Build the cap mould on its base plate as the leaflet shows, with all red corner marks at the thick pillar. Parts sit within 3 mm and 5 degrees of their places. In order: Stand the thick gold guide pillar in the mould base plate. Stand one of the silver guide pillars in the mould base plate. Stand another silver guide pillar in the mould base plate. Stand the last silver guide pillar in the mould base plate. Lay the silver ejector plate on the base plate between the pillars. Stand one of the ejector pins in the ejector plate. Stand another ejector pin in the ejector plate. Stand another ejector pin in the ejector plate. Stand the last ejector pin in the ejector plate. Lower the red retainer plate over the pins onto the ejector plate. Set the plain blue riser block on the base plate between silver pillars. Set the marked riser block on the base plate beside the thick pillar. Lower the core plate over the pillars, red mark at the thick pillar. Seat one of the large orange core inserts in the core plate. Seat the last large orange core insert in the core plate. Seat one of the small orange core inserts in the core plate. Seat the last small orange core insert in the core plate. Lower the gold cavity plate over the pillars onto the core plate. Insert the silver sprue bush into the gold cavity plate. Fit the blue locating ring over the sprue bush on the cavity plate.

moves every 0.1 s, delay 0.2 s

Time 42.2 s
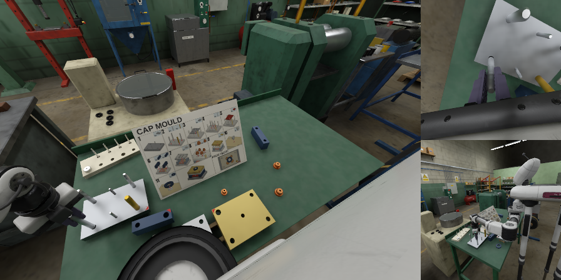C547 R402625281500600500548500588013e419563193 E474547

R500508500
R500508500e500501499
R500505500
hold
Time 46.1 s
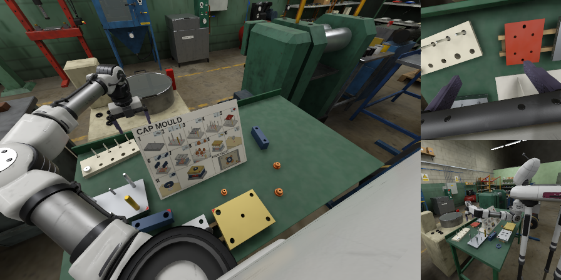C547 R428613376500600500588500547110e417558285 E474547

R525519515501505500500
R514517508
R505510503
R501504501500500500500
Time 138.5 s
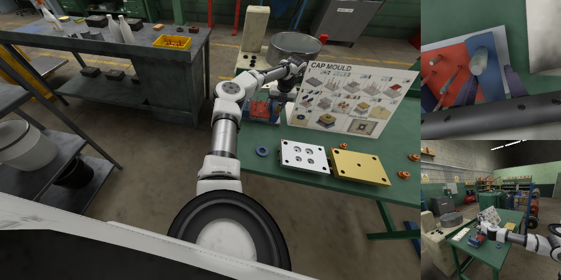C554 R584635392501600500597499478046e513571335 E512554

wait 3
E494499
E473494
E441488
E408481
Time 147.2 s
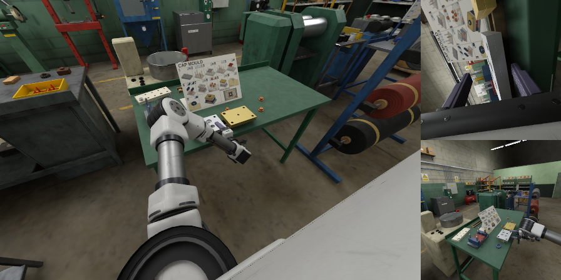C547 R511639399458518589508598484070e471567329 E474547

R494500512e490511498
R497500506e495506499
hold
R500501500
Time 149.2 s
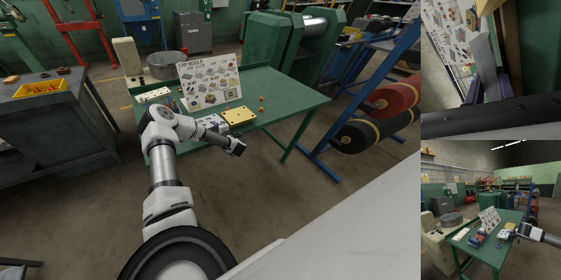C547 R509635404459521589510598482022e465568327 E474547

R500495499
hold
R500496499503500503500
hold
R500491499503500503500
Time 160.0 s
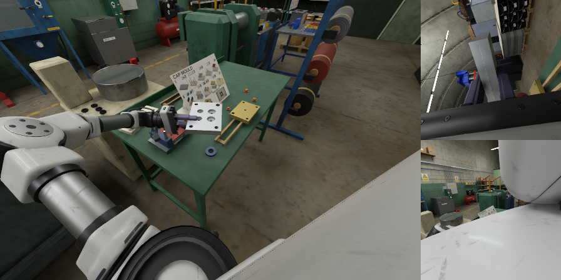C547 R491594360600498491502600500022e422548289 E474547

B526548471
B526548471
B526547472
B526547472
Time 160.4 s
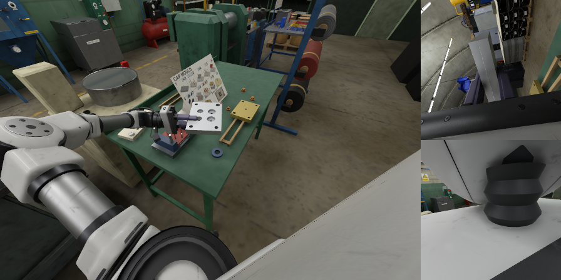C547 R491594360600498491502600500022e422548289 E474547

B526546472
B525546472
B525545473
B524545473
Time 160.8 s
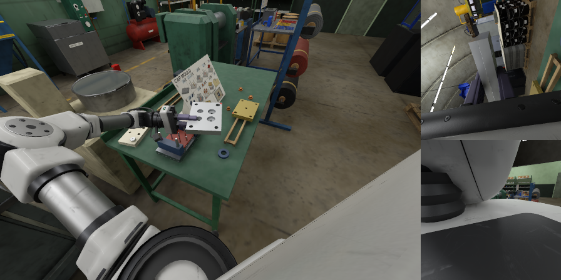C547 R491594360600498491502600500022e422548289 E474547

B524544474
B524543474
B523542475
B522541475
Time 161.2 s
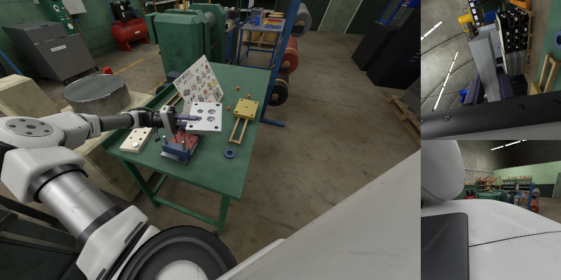C547 R491594360600498491502600500022e424548288 E474547

B522540476
B522539477
B521538477
B520537478
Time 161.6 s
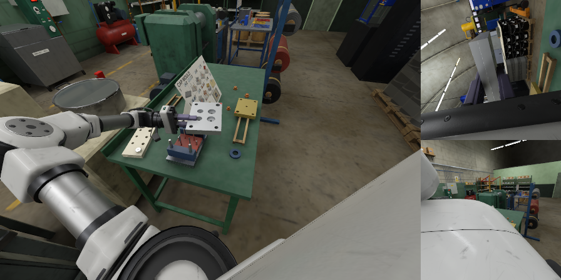C547 R491594360600498491502600500022e422548289 E474547

B519536479
B518534480
B518533480
B517531481
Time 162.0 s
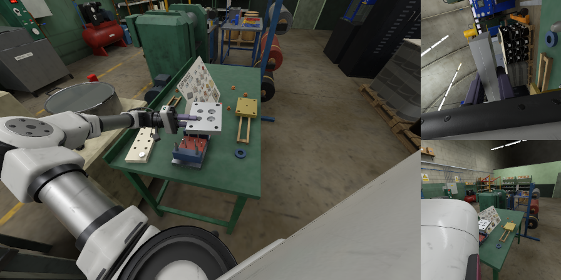C547 R491594360600498491502600500022e422548289 E474547

B516530482
B515528483
B514527484
B513525485
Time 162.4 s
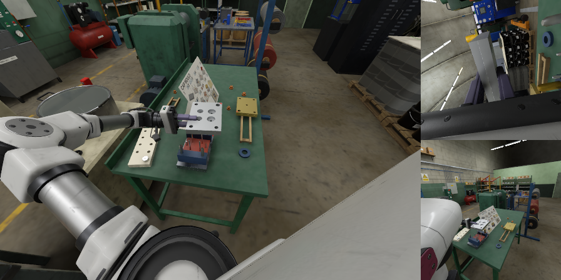C547 R491594360600498491502600500022e423548288 E474547

B513524486
B512522487
B511520488
B509518489
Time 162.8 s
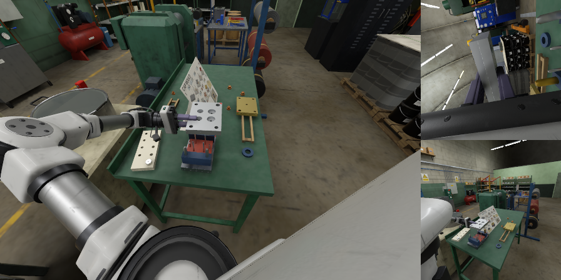C547 R491594360600498491502600500022e422548289 E474547

B509516490
B508515491
B507513493
B505511494
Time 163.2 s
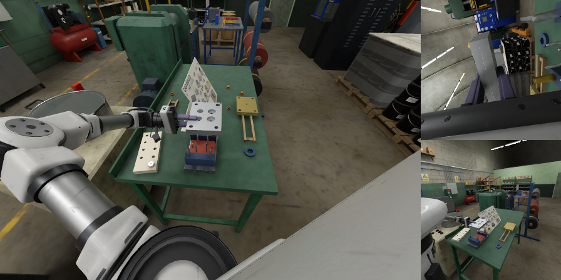C547 R491594360600498491502600500022e422548289 E474547

B504509495
B504507495
B503505497
B502503498
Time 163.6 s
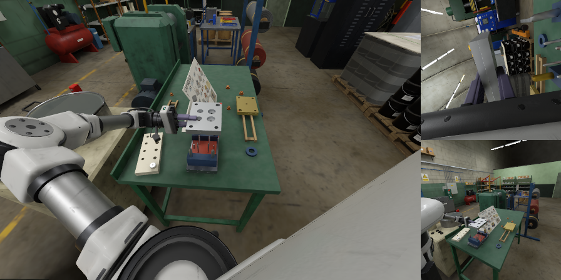C547 R491594360600498491502600501022e422548288 E474547

hold
R501496499
hold
hold
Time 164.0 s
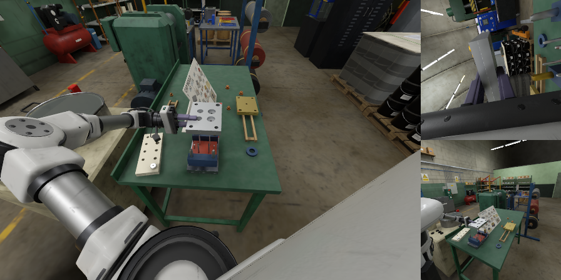C547 R491594360600498491502600500022e422548289 E474547

hold
R499506496
R498515493
R496523491501499497500
R496524490
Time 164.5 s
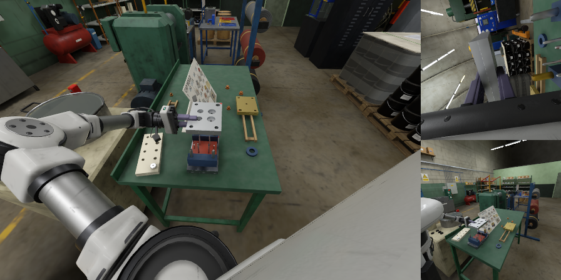C547 R490596360600498491502600501022e421550289 E474547

R497523490501499498500
R498518491
R499509495
R499501498501500497500
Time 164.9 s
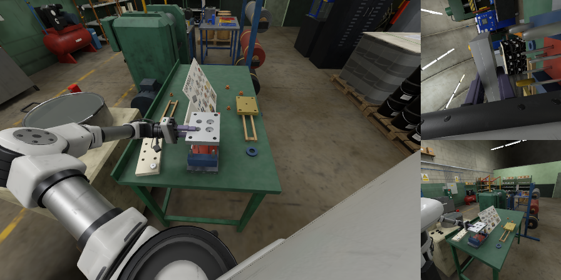C547 R489607356600498492502600501022e419555288 E474547

hold
hold
R500500498501500498500
R499503498501501499500
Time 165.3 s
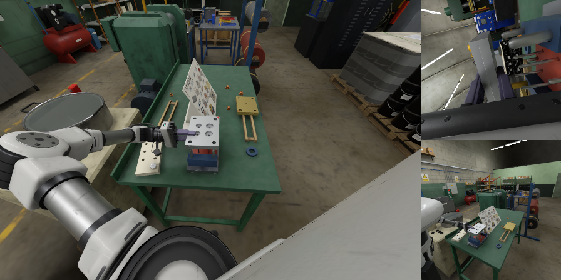C547 R489609355600498492502600501022e419556288 E474547

R499507498
R500508499501500498500
R500508499
R500507500
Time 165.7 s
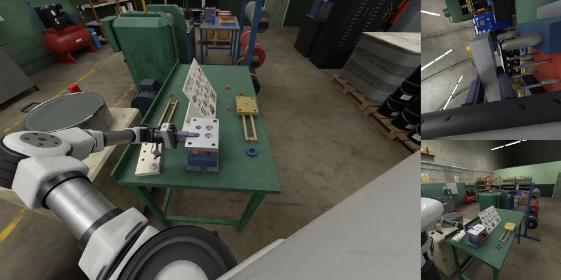C547 R488613355600500492500600500022e419558289 E474547

R500506500
R501505499
R501502499
hold
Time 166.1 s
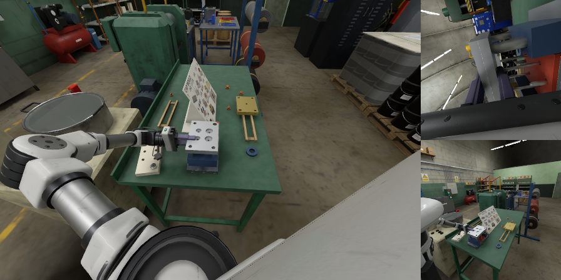C547 R488617355600500492500600500022e419560290 E474547

hold
hold
R500499499
R500502499
R500504500
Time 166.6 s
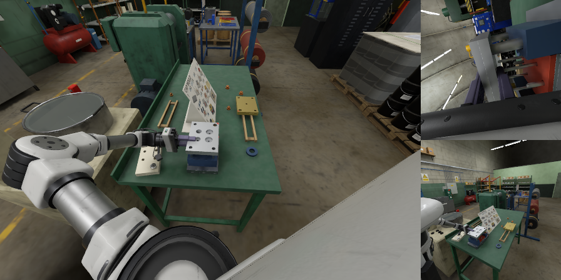C547 R488618355600500492500600500022e419561290 E474547

R500503500
R500501499
hold
hold
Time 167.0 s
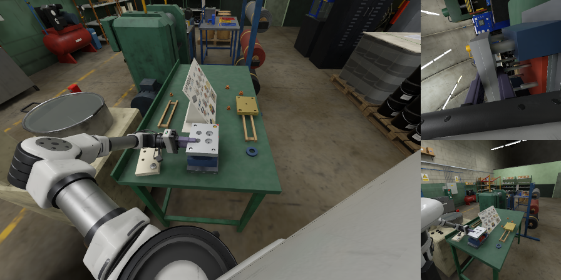C547 R488620355600500492500600500022e419563291 E474547

hold
R501501500
R501506499
R501509499
R500508499
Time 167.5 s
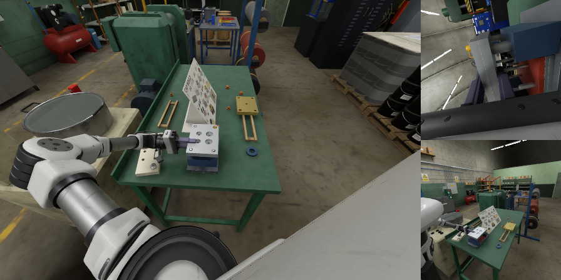C547 R488622355600500492500600500022e419564291 E474547

R501507500
R501506499
R501503499
hold
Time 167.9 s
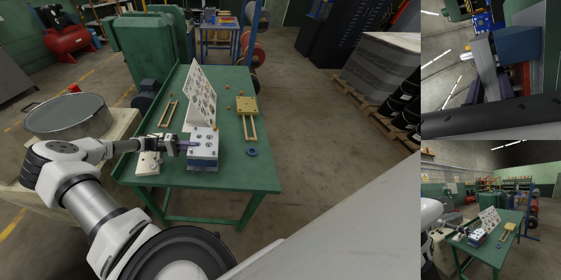C547 R488627355600499492501600500022e420567292 E474547

hold
hold
R500499500500500501516
hold
hold
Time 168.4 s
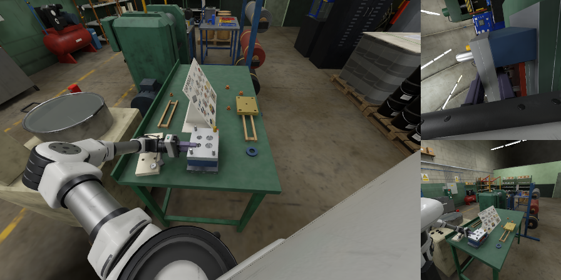C547 R488627355600499492501600500022e420567292 E474547

hold
hold
hold
hold
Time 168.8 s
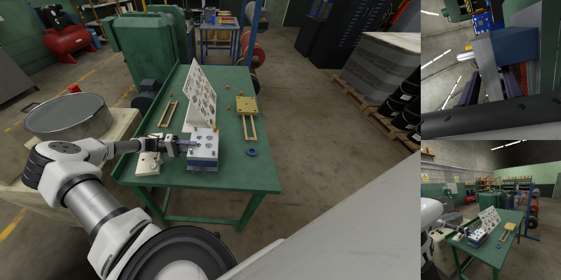C547 R488627355600500492500600500038e420567293 E474547

hold
hold
hold
R500501501
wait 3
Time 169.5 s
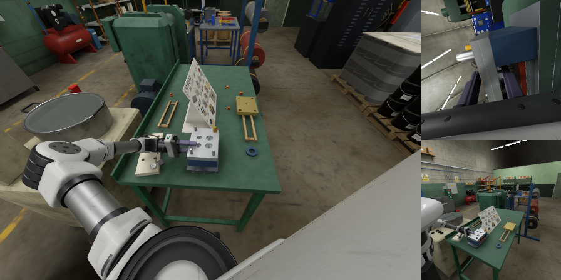C547 R488627356600500492500600500038e420568293 E474547

R488500501
R476500501e496504494
R472499502
R477496501500500500510
R486488501
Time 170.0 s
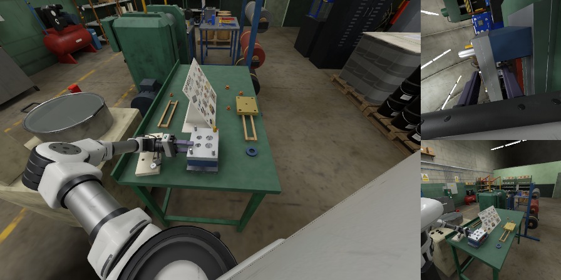C547 R481627356600500492500600500038e419569291 E474547

R493479500
R498465500
R500454502501500499500
R504446506502498497500
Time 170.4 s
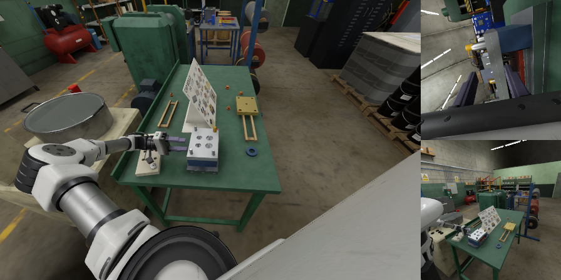C547 R477619356600500492500600500048e418563289 E474547

R507445511503495495500
R512447518504492492500e499483489
R516450523505491489500e498493492
R518456527505489488500
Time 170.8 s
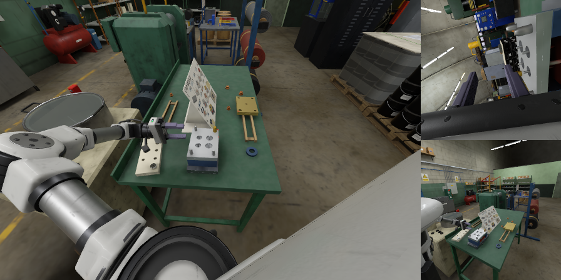C547 R479599360600495497505600503048e418552285 E474547

R518462529506488487500
R518467530506487486500
R517468530505486486500
R517469530504486486500
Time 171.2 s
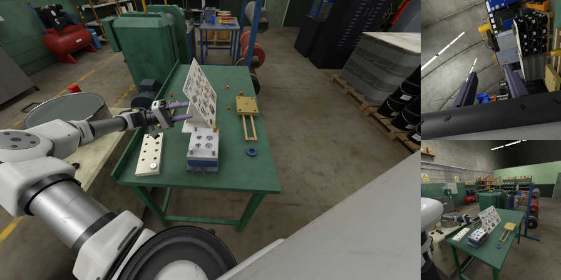C547 R486581371597478511521597513048e418553285 E474547

R516469530503486487500
R514471531501485487500
R512472530500485487500
R510474529498485487500
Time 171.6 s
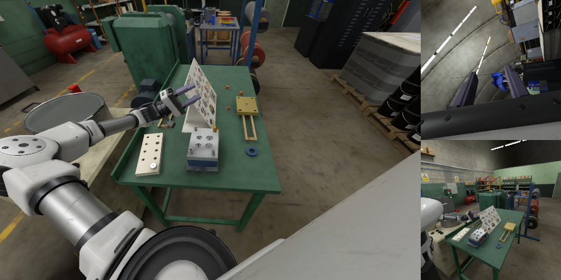C547 R494566385585457530537590524048e418559287 E474547

R509476528497485487500
R509479528495484487500
R510481527494485487500
R510485525492486488500
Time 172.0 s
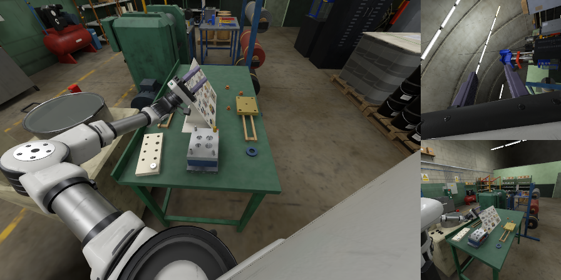C547 R498556397568445549547583529048e418567290 E474547

R509490524491487489500
R509495521489488490500
R509498518489489491500
R511500514488491492500e508504511
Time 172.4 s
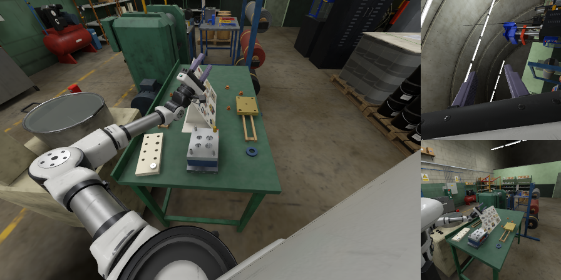C547 R502551405550442564554579529048e421577295 E474547

R512502512488492493500
R513505511488492494500
R513507510487493494500
R515511507485494493500
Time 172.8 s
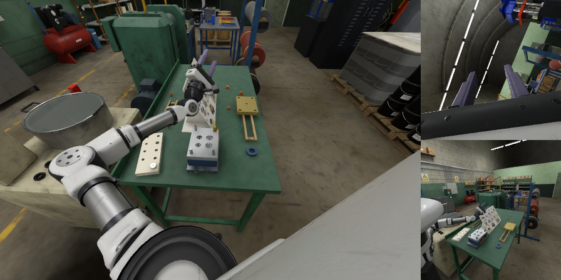C547 R506550411535450579559577522048e424576299 E474547

R516513504484494494500
R520516501483495495500e514471512
R522519499482495495500
R523521495481496496500
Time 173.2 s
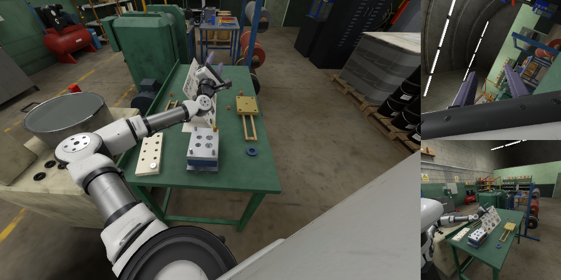C547 R513555414524466591564576511048e429567304 E474547

R524524491480497497500
R525524487480498498500e516475508
R527525484480498498500e515475507
R526526480480499499500e516476506
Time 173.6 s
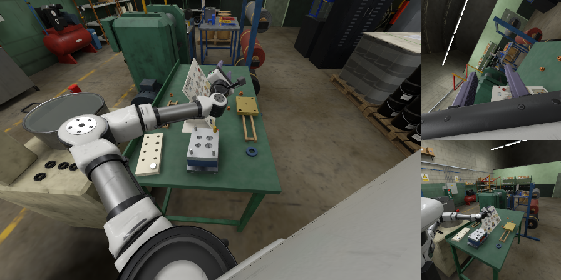C547 R523565411519491598567574494048e435558308 E474547

R525527477480500500500e515478505
R525527473480501502500e513485505
R525527470480502503500e510498507
R524526467480502503500e509500507
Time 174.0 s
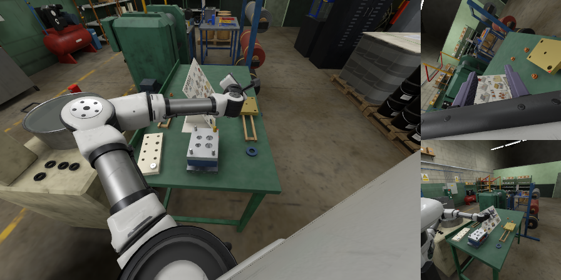C547 R533576402518519597568569474048e441550310 E474547

R522526465481503504500e511493505
R521524463481504505500e511490504
R519523461481504505500e508504507
R516522459482505506500e506507507
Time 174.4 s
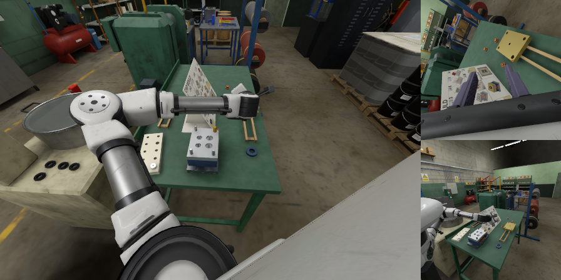C547 R544588385520548585561562450048e445548313 E474547

R515522456482506507500e508499505
R513519455483506507500
R512517454483506507500
R509516454483507507500
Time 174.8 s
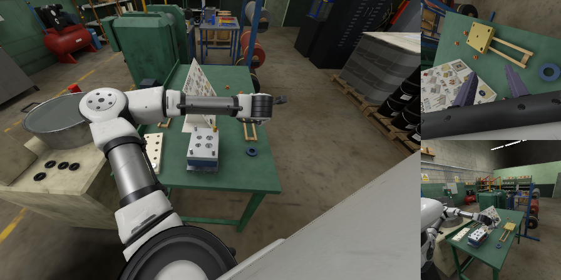C547 R550597367520570569551552432048e449549315 E474547

R507515453483508508500e509494503
R506512452483508508500e509494503
R504510453484508508500e509497504
R501508453484509508500e507498503
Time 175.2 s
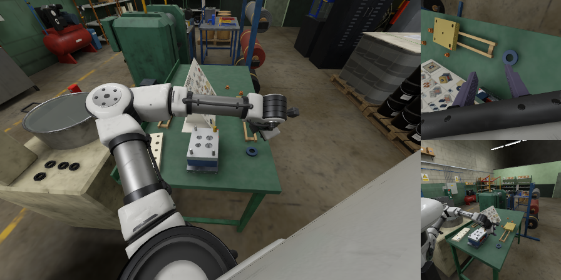C547 R553603347518586548537539416048e452547316 E474547

R498506452485510508500
R497504452485510508500
R496504453485510508500
R496504453485510508500e510502506
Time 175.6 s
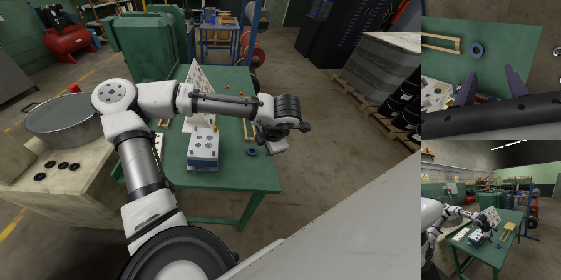C547 R552605329513595529523526406048e455546318 E474547

R496503454486510508500e511500506
R496502460487509507500e511502506
R497502468490507506500e510503506
R498501482494504503500e506502503
